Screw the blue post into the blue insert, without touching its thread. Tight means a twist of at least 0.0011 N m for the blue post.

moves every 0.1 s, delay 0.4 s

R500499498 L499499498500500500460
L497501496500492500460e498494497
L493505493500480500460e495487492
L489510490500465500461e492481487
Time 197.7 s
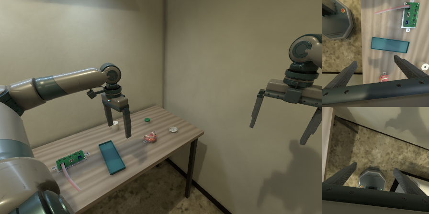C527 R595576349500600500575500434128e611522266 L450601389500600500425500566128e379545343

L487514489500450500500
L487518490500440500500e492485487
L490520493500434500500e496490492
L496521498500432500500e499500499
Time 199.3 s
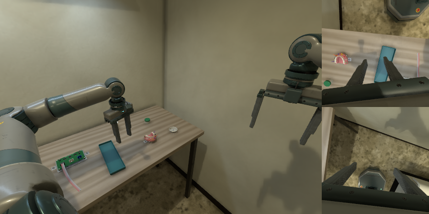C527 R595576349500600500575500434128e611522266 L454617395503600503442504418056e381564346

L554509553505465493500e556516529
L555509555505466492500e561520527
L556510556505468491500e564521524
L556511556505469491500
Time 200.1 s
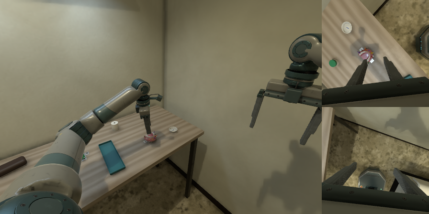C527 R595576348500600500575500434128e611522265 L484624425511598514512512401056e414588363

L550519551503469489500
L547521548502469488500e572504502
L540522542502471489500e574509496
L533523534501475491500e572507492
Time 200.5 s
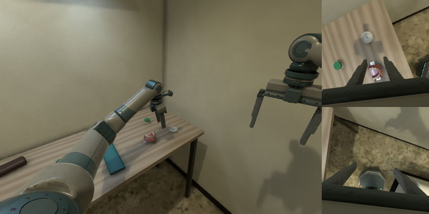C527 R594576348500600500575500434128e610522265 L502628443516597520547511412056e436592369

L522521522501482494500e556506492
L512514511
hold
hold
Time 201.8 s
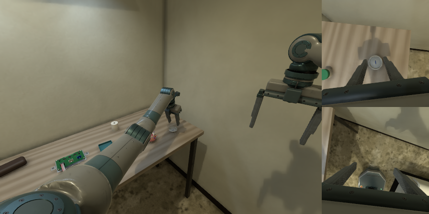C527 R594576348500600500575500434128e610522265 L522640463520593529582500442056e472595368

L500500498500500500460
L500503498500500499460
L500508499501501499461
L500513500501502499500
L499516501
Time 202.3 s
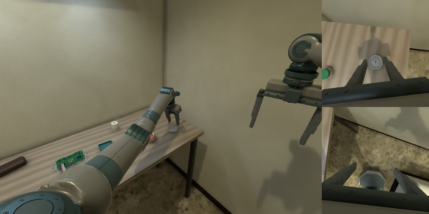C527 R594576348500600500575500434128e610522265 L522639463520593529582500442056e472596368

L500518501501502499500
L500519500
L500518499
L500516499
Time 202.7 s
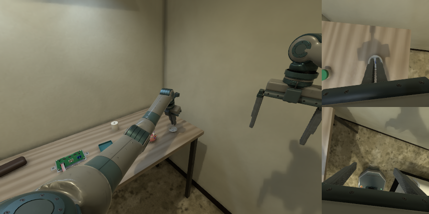C527 R594576348500600500575500434128e610522265 L522642463522593530581500442007e472597367

L500514499
L500511498
L500508498
L500504498
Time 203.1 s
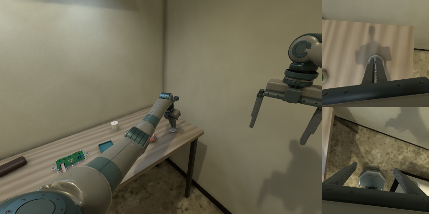C527 R594576348500600500575500434128e610522265 L522648464523593530580499440007e472599366

L500501498
hold
hold
hold
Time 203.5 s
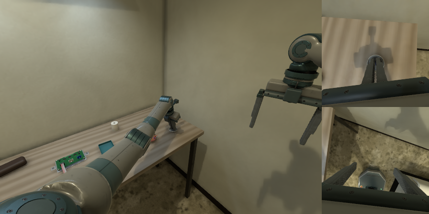C527 R594576348500600500575500434128e610522265 L522653464523593530580499440007e472600366

hold
L500499497
hold
hold
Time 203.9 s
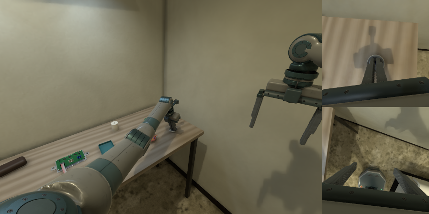C527 R594576348500600500575500434128e610522265 L522653464523593530580500440007e472600366

hold
L500499498500500500497
hold
L500500498
hold
L500499498500501500500
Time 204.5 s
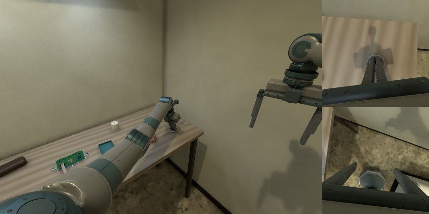C527 R594576348500600500575500434128e610522265 L522653464523593530580500440007e472601366

L500494498501505502500
L500489498502512505500
L499488497506528512500
L499490496508545518500
L499495495510557523500
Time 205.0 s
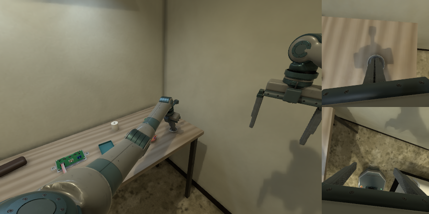C527 R594576348500600500575500434128e610522266 L522653464523593530580499440002e472601366

L499497495509562525500
L498498495509564525500
L498498495507565525500
L498498495506566524500
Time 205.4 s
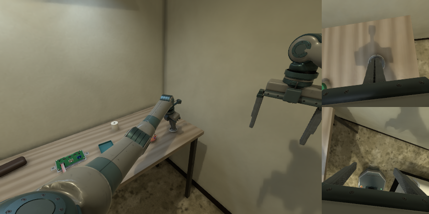C527 R594576348500600500575500434128e610522265 L522651463520593529561511422002e472598367

L499498495505566524500
L499498494503567523500
L499499495502565522500
L498503495501554518500
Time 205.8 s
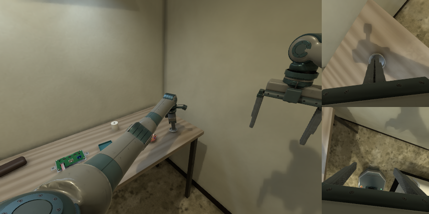C527 R594576348500600500575500434128e610522265 L522651462513595527491528404002e474593368

L499507495501539514500
L499507495501523508500
L499504496
hold
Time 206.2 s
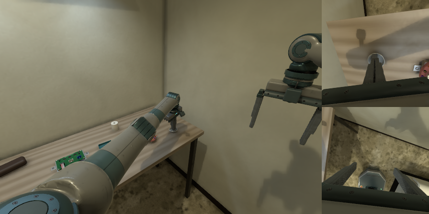C527 R594576348500600500575500434128e610522265 L521651462507597523422520440002e478587369

L499499497
hold
hold
hold
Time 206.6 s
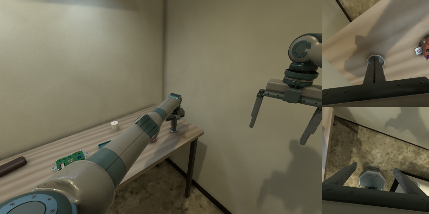C527 R594576348500600500575500434128e610522265 L521653461503597523405510471002e481585369

hold
L499499496
L499499495
hold
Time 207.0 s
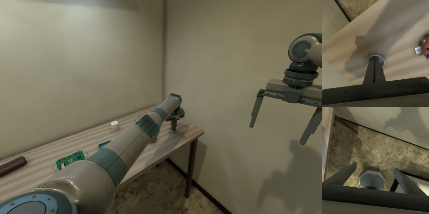C527 R594576348500600500575500434128e610522265 L521654461503597523404510472002e481585369

hold
hold
hold
L499499497500500500507
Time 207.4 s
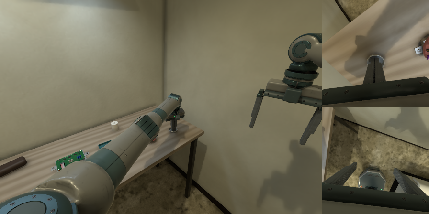C527 R594576348500600500575500434128e610522265 L521654461503597523405510472002e481586369

hold
hold
hold
L499496497
L499491497
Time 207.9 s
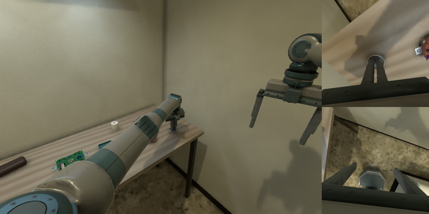C527 R594576348500600500575500434128e610522265 L521654461503597523405510472008e480586369

L498486499504500503500
L497482503512499508500e485513499
L496483506519499512500
L496487508524498514500
L498492508522498513500
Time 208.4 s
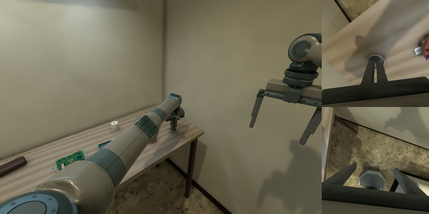C527 R594576348500600500575500434128e610522265 L521653461503597523404509472008e480586369

L499495505515499509500
L500497502
hold
hold
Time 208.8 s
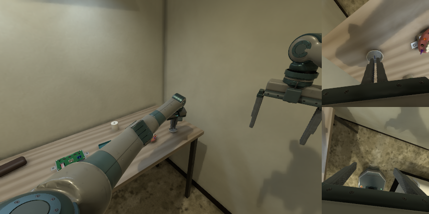C527 R594576348500600500575500434128e610522265 L520648463492592539404504472008e474592369

hold
hold
hold
L500498499
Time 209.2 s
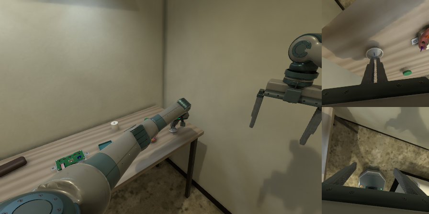C527 R594576348500600500575500434128e610522265 L520647465485585550404500471008e472596368

hold
L501498499
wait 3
L499498499507500502500
L499498498514500504500
L499500498520499506500
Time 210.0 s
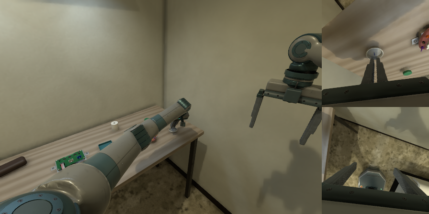C527 R594576348500600500575500434128e610522265 L520648465485585550404500471008e473595368

L501500497522499507500
L501501498522500507500
L501503498521500506500
L500506498515500504500
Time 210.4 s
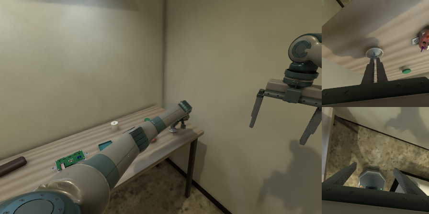C527 R594576348500600500575500434128e610522265 L520647465483580557404500471008e471598367

L501509498
L500510498503500501500
L500508498
hold
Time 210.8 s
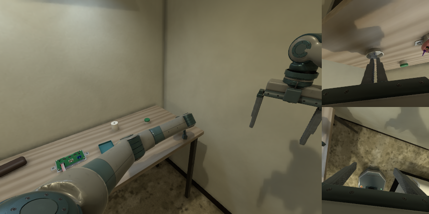C527 R594576348500600500575500434128e610522265 L520649465477563575404500471008e466606364

hold
hold
L500500499500500500497
hold
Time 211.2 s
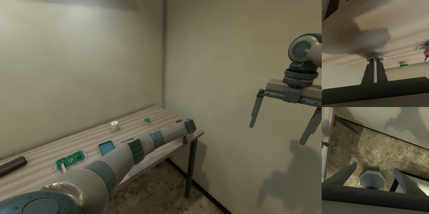C527 R594576348500600500575500434128e610522265 L520652465476559577404501470008e466609363

L500500499500500500497
hold
L500499499
L500495499500500500507
L500490499
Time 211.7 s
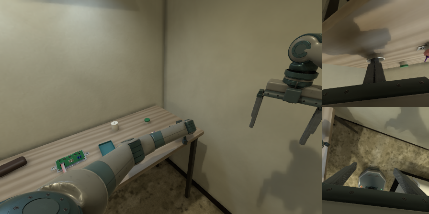C527 R594576348500600500575500434128e610522266 L520652465476559577404501470002e466609363

L500481498
L500475498
L499478498
hold
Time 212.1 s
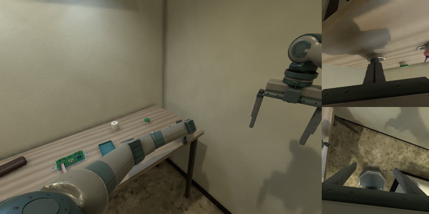C527 R594576349500600500575500434128e610522266 L520652465476559577404500471002e466609363

hold
hold
hold
hold
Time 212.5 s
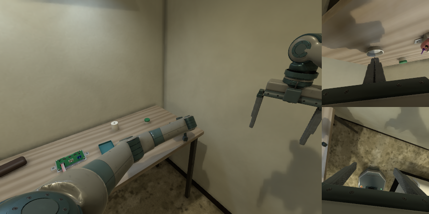C527 R594576348500600500575500434128e610522265 L520646465477559577404501471002e465607364

L497493492496507512500e498492504
L492488486491515525500e493486507
L487483479485523539500e489480510
L483482474481527547500e488478510
L482483472478530551500e489475511
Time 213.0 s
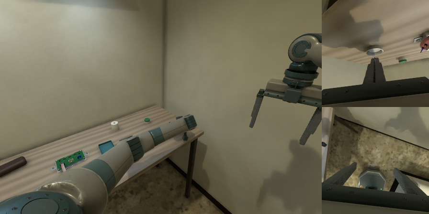C527 R594576348500600500575500434128e610522265 L520645465476559577404500471002e465607364

L481486471476531553500
L480489471474531553500
L481491470473531552500
L480494470472531552500
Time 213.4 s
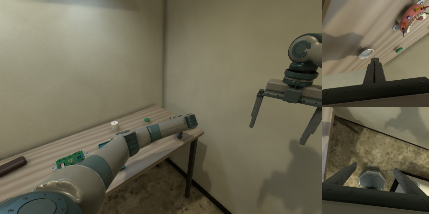C527 R594576348500600500575500434128e610522265 L516640458471559575410457498002e461602367

L481497470470531551500
L481500471469531550500
L481502471468531550500e499481505
L481506470466531549500e500481505
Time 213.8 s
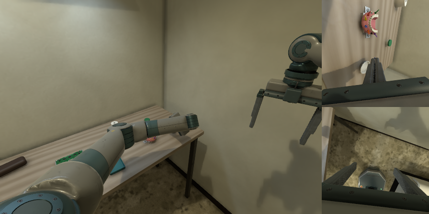C527 R594576348500600500575500434128e610522265 L510637449462559571455421541002e456594370

L481508470465530548500
L480512470464529547500
L481514472464529545500
L484513475468525539500
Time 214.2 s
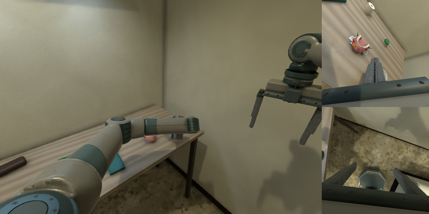C527 R594576348500600500575500434128e610522265 L504638440453557567521433572002e454588372

L487511480474519530500
L493506487484511519500
L496503493
hold
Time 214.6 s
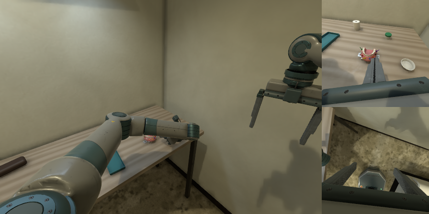C527 R594576348500600500575500434128e610522265 L497642431444555562569488572002e454583373

hold
hold
L497499503
L494499507500499500500
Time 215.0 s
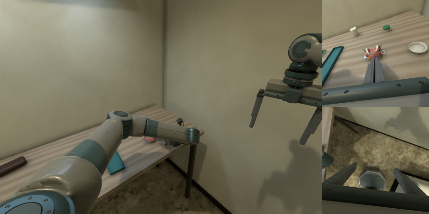C527 R594576348500600500575500434128e610522265 L495645427440554560577516562002e455582373

L491500511500498500500
L490501511
L492503509
L494505505
L497504501
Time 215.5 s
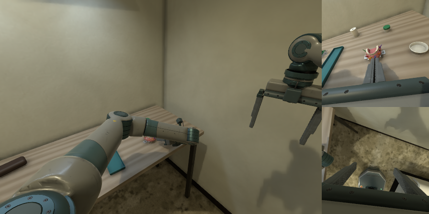C527 R594576348500600500575500434128e610522265 L494645428440553560577517562002e454582373

L498503500
hold
hold
hold
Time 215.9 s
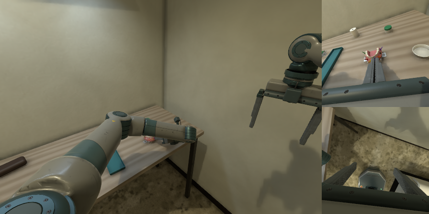C527 R594576348500600500575500434128e610522265 L491646432439554559576517563002e453583373

hold
L500499498
L500500498
hold
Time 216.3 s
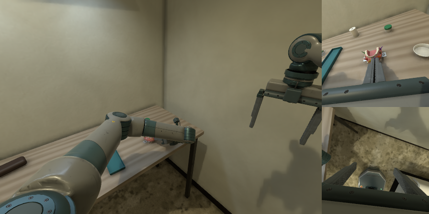C527 R594576348500600500575500434128e610522265 L491647432439554559576517563002e453583373

L500500499
hold
hold
L500499499
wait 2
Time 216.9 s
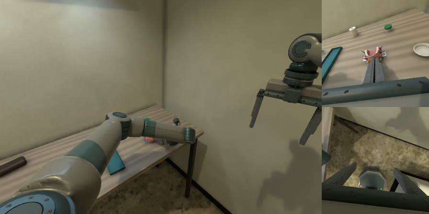C527 R594576348500600500575500434128e610522265 L491648432439554559576517563002e453583373

hold
hold
hold
hold
L500499500
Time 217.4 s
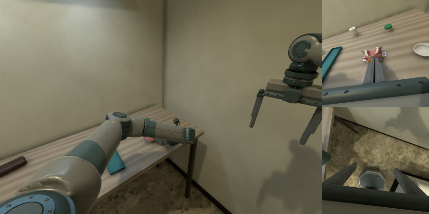C527 R594576348500600500575500434128e610522265 L491648432439554559576517563002e453584373

hold
L499500500
hold
hold
hold
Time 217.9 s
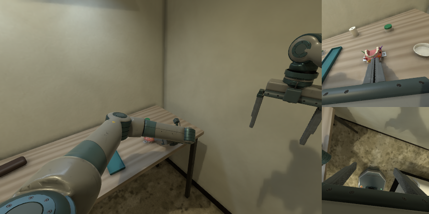C527 R594576348500600500575500434128e610522266 L491648432439554559576517563002e453584373

hold
L499500500500500500510
L499500500500500500506
hold
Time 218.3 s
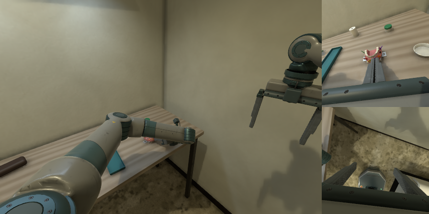C527 R594576349500600500575500434128e610522266 L491648433439553559576517563002e453584373

L500499499
L500497498497499497500
L501495499491498492500
L500492500483495483500
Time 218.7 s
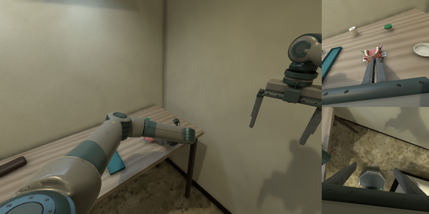C527 R594576349500600500575500434128e610522266 L490648433439553559576517563007e453584373

L501489501474491474500
L500486501475482467500e478479502
L502486500483469464500
L502489499497456467500
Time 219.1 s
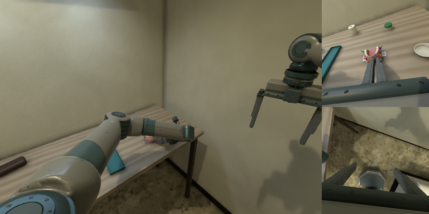C527 R594576348500600500575500434128e610522265 L490648433441559555576517563007e452583373

L502493499510446474500
L501497499519441482500
L501498499523439487500
L500498498524438489505
